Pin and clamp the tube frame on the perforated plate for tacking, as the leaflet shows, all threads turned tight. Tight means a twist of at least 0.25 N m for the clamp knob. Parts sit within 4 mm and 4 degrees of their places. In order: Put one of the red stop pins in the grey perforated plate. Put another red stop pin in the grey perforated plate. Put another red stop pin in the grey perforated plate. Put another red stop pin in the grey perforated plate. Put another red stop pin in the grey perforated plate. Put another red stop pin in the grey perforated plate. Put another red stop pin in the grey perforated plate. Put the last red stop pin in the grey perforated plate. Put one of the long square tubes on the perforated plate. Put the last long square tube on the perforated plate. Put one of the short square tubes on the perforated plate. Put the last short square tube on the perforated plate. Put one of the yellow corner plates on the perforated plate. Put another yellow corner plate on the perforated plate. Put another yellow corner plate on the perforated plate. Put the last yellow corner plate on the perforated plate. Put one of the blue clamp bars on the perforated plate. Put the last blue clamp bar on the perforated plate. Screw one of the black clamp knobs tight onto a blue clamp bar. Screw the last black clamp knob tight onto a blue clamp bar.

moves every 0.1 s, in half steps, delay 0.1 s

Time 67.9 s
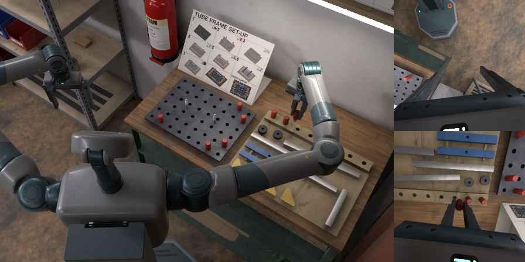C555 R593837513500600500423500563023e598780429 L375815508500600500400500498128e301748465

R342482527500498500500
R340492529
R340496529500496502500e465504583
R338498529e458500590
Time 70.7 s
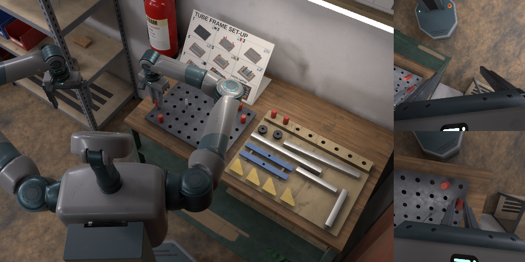C555 R451853540500600500418500557023e526792500 L374815509500600500400500498128e301749465

hold
hold
R504496496
R506496497
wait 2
R502498498
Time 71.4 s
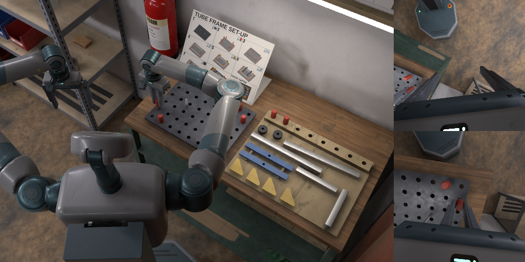C555 R452853540500600500418500557023e526792499 L374815509500600500400500498128e301749465

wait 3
R500500496
R500502496
R500508498
R502510498
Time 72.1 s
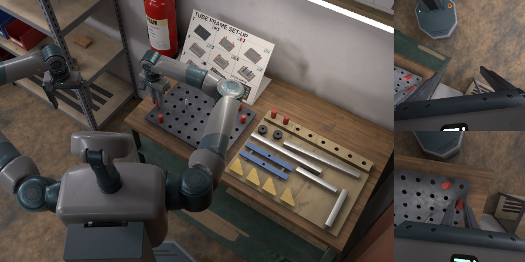C555 R452854540500600500418500557023e526792499 L374815509500600500400500498128e301749465

R502512498
R502512498
R502512498
R502510498
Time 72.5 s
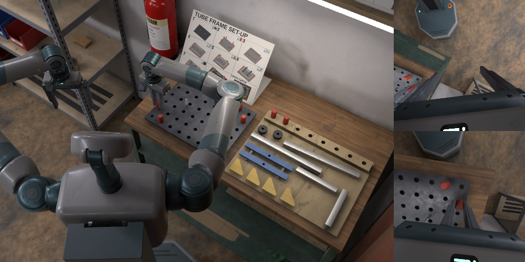C555 R452857540500600500418500557023e526794499 L374815509500600500400500498128e301749465

R500510498
R500510498
R500512498
R502510496
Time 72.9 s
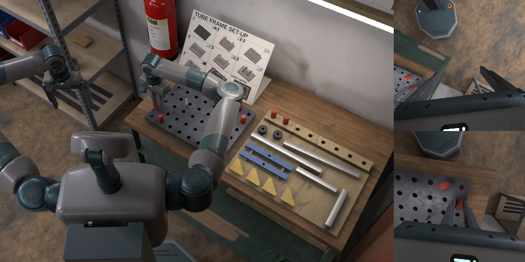C555 R452859540500600500418500557023e526795499 L374815509500600500400500498128e301749465

R502506496
hold
hold
R502500498500500500512
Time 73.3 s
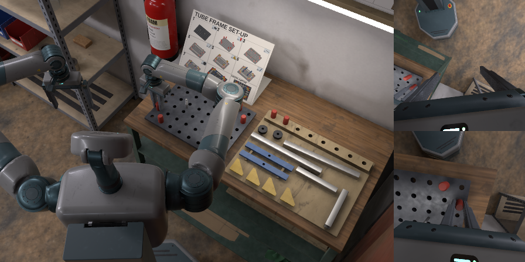C555 R452860540500600500418500557023e526795499 L374815508500600500400500498128e301749465

hold
R502500498
hold
R500492498
R500476498
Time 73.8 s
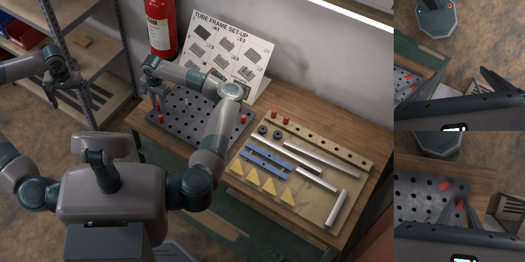C555 R452860540500600500418500557035e526795499 L374815509500600500400500498128e301749465

R502454498
R508430497
R527420493500500500509
R562424488
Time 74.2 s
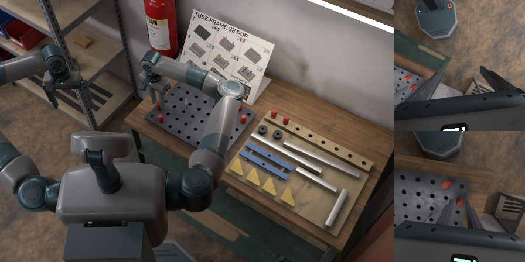C555 R453851540500600500418500557042e527790499 L374815509500600500400500498128e301749465

R602442483
R637462478
R658480475
R666490473
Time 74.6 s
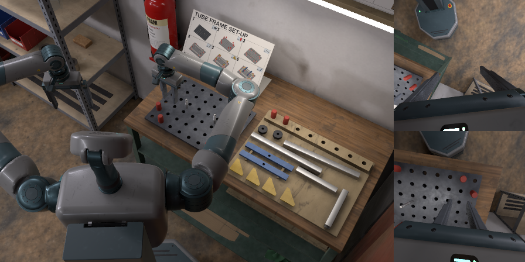C555 R473843537500600501418500557044e545786492 L374815509500600500400500498128e301749465

R666496471
R666498471
R666498471
R666498471
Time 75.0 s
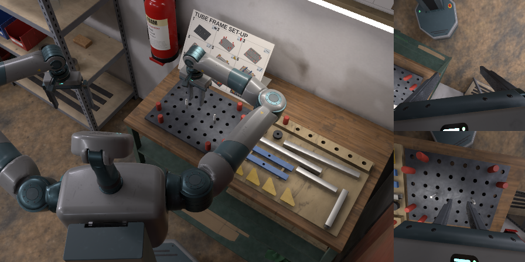C555 R501843533500600500418500557044e566786478 L374815508500600500400500498128e301749465

R666498473
R666500473
R666498473
R666498473
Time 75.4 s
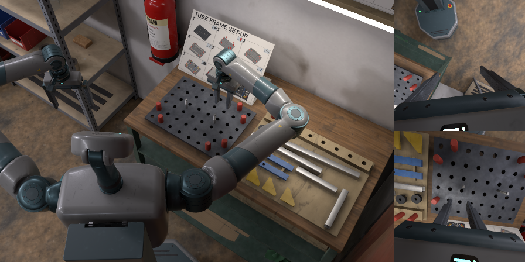C555 R530843529500600500418500557044e581786461 L374815508500600500400500498128e301749465

R666498471e560488410
R666498471
R666498471
R664498473
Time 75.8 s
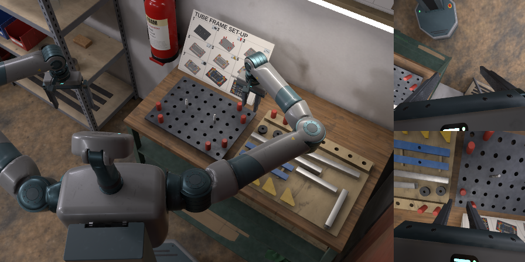C555 R558843524500600500418500557044e591784446 L374815508500600500400500498128e301749465

R660502473
R651510476
R631520478
R592530484
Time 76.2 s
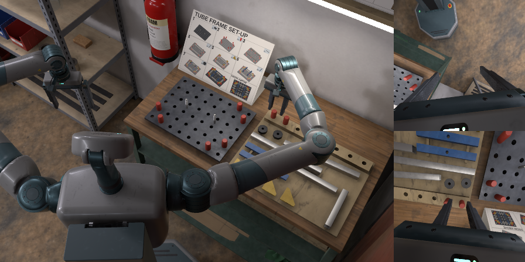C555 R584845520499600500418500557044e595784436 L375815508500600500400500498128e301749465

R553534490
R523524494
hold
hold
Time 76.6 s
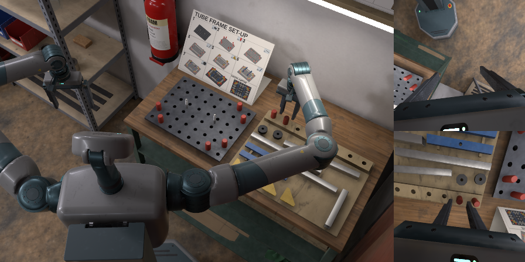C555 R591849519500600500418500557044e596785434 L375815509500600500400500498128e301749465

hold
hold
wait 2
R494496499
hold
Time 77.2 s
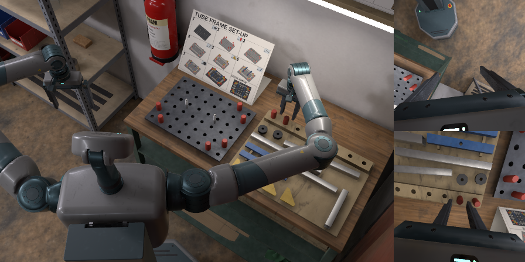C555 R591849519500600500418500557044e596785434 L375815509500600500400500498128e301749465

hold
hold
hold
R498514496
R498532496
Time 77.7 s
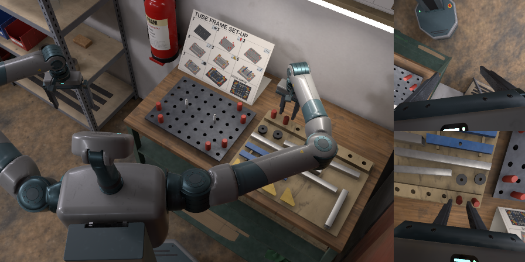C555 R591849519500600500418500557044e596785434 L375815509500600500400500498128e301749465

R498548496
R498552498
R498542498
R498526498
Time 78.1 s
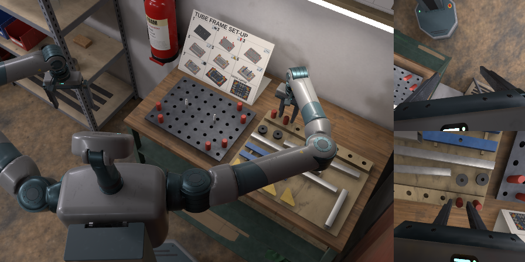C555 R591857519500600500418500557044e596788434 L375815509500600500400500498128e301749465

R498510498
R496502498500500500460
R498498498500500500460
R498498498500500500460
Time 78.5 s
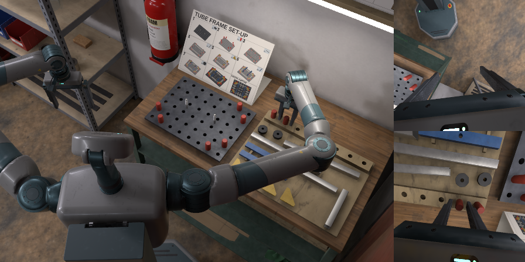C555 R591860519500600500418500557027e596788434 L375815508500600500400500498128e301749465

R498496498502500500490
R498494498502500500490
R498480498500500500490
R498460498
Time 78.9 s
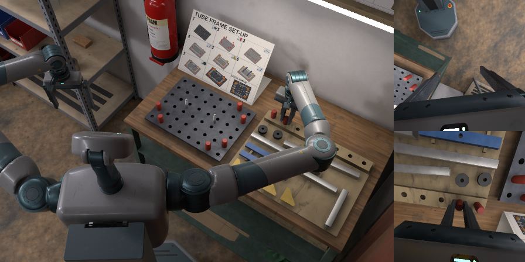C555 R591860519500600500418500557023e596788434 L375815509500600500400500498128e301749465

R496430500
R490406501e499470510
R471392509e491470523
R446394520
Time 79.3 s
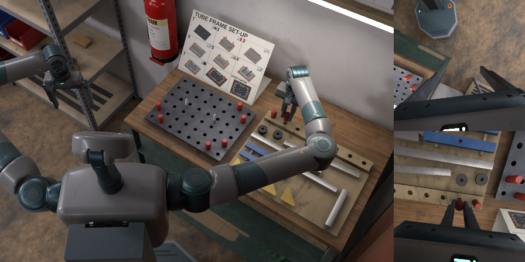C555 R590849519500600500418500557023e596784434 L375815509500600500400500498128e301749465

R410416537
R380442550
R359468559
R351484563
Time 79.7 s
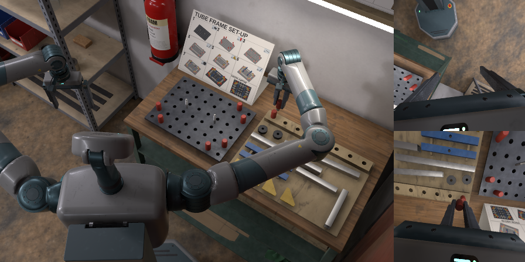C555 R575836526500600500418500557023e591782446 L374815508500600500400500498128e301749465

R349492562
R349494562e435496600
R349496562e427500599
R349496562e419500600
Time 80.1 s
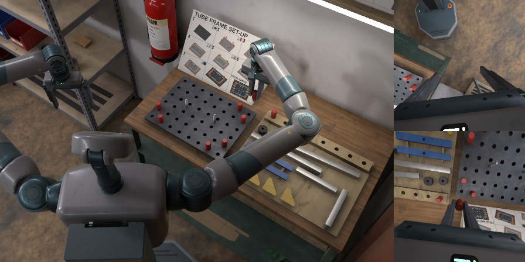C555 R550835537500600499418501557023e581782462 L375815509500600500400500498128e301749465

R348496564e411502599
R350496565e401498600
R350496565
R349496562
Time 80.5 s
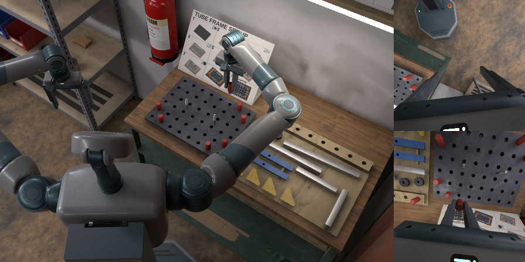C555 R525835549500600499418501557023e565782479 L374815509500600500400500498128e301749465

R349496562
R351498563
R351502563
R353510561
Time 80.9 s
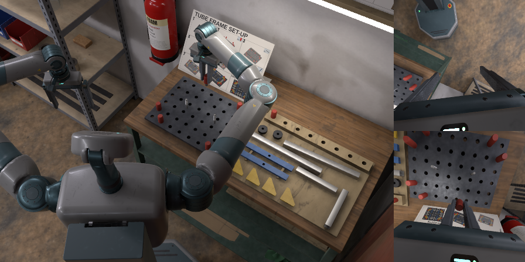C555 R499835560500600499418501557023e544781493 L374815509500600500400500498128e301749465

R366532554
R386554546
R422576532
R456586519
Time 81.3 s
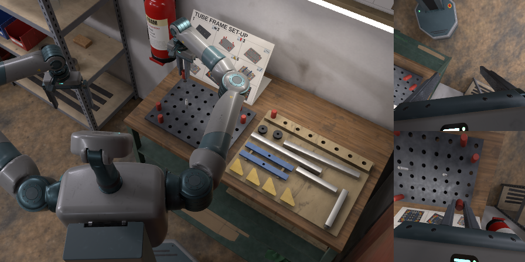C555 R477841569500600499418501557023e524784501 L374815509500600500400500498128e301748465

R483572508
R498550500
R502522498
hold
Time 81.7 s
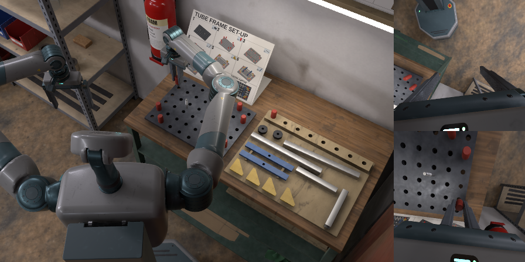C555 R473853571500600500418500557023e521789501 L374815509500600500400500498128e301749465

hold
hold
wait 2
R504498496
R505498494
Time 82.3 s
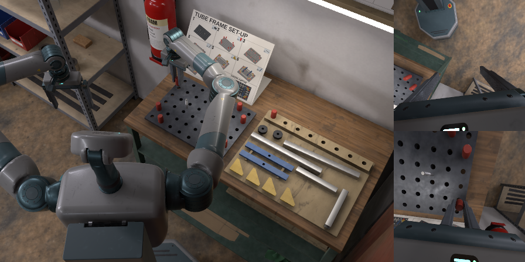C555 R473853571500600500418500557023e521789501 L374815509500600500400500498128e301749465

hold
hold
R502496496
hold
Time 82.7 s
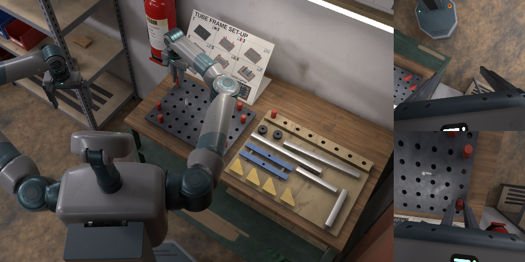C555 R473854571500600500418500557023e522789501 L374815509500600500400500498128e301749465

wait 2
R500498498
R500500498
R500504498
R502508496
R502510496
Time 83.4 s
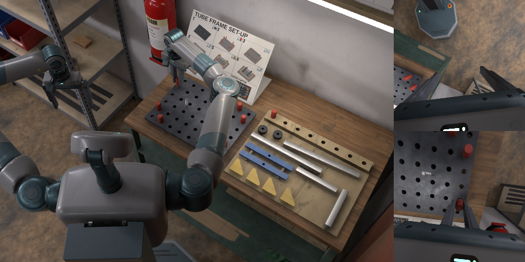C555 R473855571500600500418500557023e522790501 L374815509500600500400500498128e301749465

R502512496
R500512498
R500512498
R500512498
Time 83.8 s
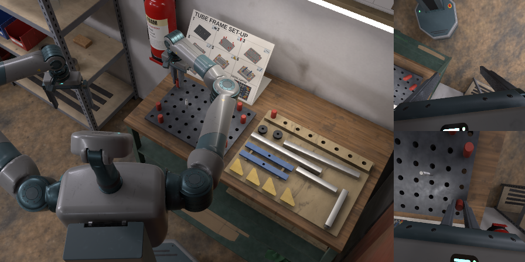C555 R473857571500600500418500557023e522791501 L374815509500600500400500498128e301749465

R500510496
R502512496
R502510496
hold
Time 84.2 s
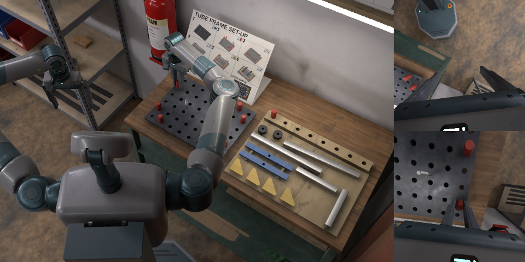C555 R473859571500600500418500557023e522792501 L374815509500600500400500498128e301749465

R502502498
hold
hold
hold
R500498496502500500512
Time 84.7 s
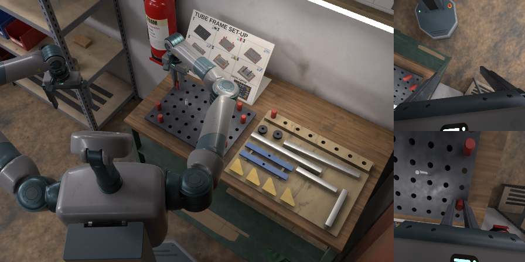C555 R473860571500600500418500557023e522793501 L374815508500600500400500498128e301749465

hold
hold
R502498498
R502488498
R502472498
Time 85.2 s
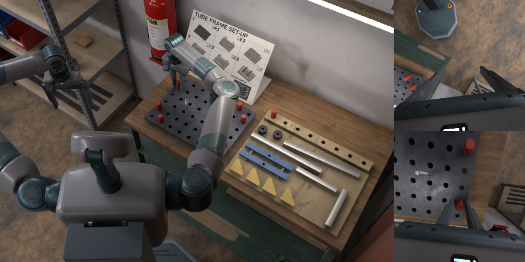C555 R473860571500600500418500557035e522793500 L374815509500600500400500498128e301749465

R504448496
R509426493
R532420483500500500509
R567426471
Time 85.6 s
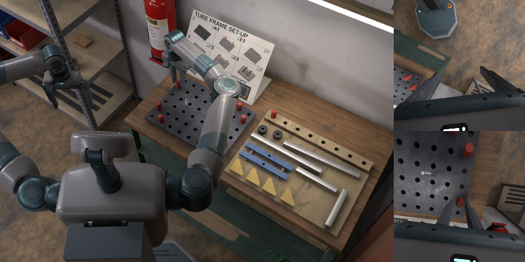C555 R474851571500600501418500557035e525787500 L374815509500600500400500498128e301749465

R607448455
R637468444
R652484436
R658494432
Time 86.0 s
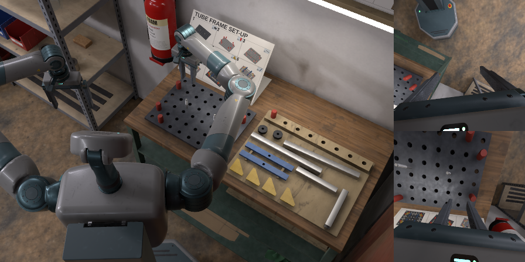C555 R491843564500600501418499557044e545785492 L374815509500600500400500498128e301749465

R658498432
R658500432
R656498434
R656498432
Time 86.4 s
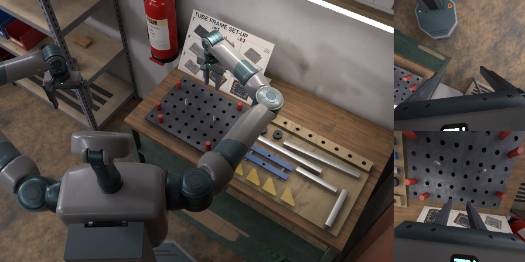C555 R518843553500600501418499557044e566785478 L374815508500600500400500498128e301749465

R656498432
R658498432
R658498434
R656498434
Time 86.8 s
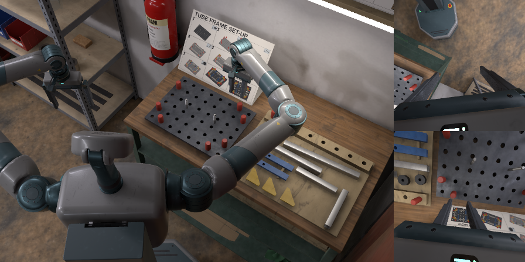C555 R545843542500600501418499557044e581785461 L374815508500600500400500498128e301749465

R650504435
R641512439
R616524450
R580534464
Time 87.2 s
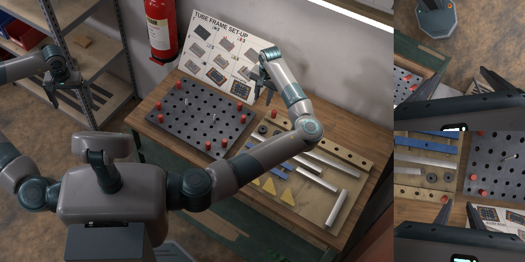C555 R571844531500600501418499557044e591785446 L374815508500600500400500498128e301749465

R545532479
hold
hold
R500498498
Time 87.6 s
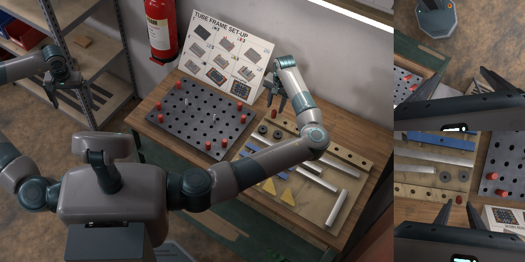C555 R579849528500600500418500557044e592786443 L375815509500600500400500498128e301749465

hold
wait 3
R496498500
R494496499
R494496499
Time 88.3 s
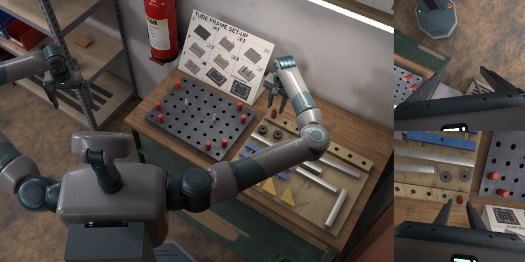C555 R579849528500600500418500557044e592786443 L375815509500600500400500498128e301749465

hold
hold
hold
R498514498
R498532496
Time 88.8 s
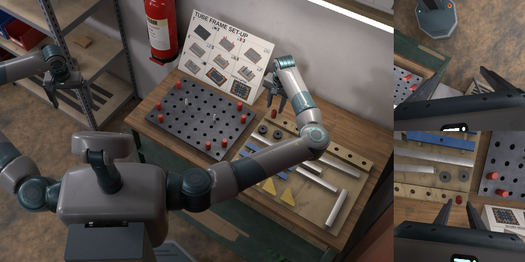C555 R578849528500600500418500557044e592786443 L375815509500600500400500498128e301749465

R498550496
R498554496
R498542498
R498526498
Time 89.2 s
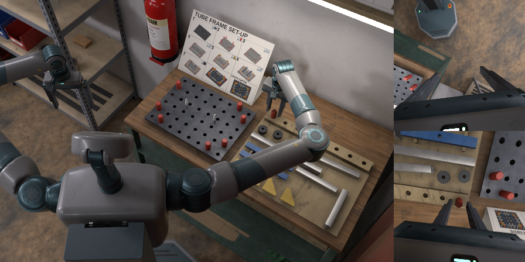C555 R578857528500600500418500557044e592789443 L375815509500600500400500498128e301749465

hold
R498502498500500500460
R498498498500500500460
R498498498500500500460
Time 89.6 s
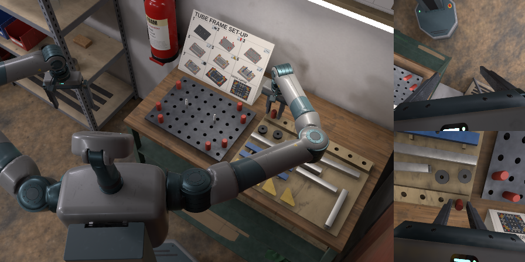C555 R579860528500600500418500557027e592790443 L374815508500600500400500498128e301749465

R498498498500500500490
R498494498500500500490
R498482498500500500490
R498462498
R496430500
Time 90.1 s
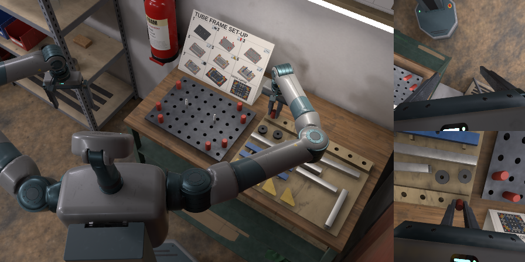C555 R579859528500600500418500557023e592789443 L375815509500600500400500498128e301749465

R492406501e497468512
R475392511
R449396523
R413416541
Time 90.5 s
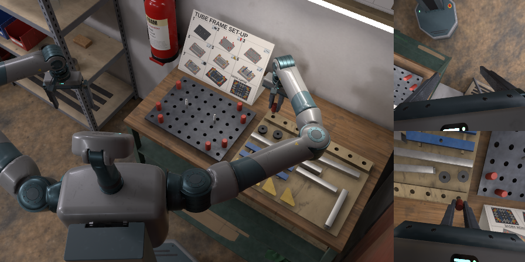C555 R577844529500600501418499557023e591784446 L375815508500600500400500498128e301749465

R385440558
R366466568
R358482571
R356492571
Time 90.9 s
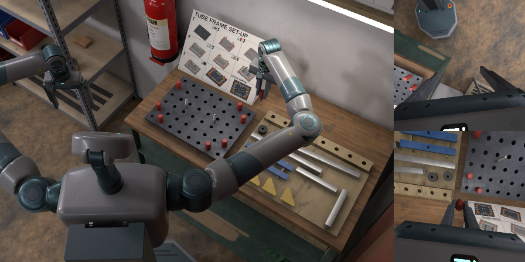C555 R558835539500600500418500557023e582782461 L374815509500600500400500498128e301749465

R356496571
R355496573
R355496573
R355496573
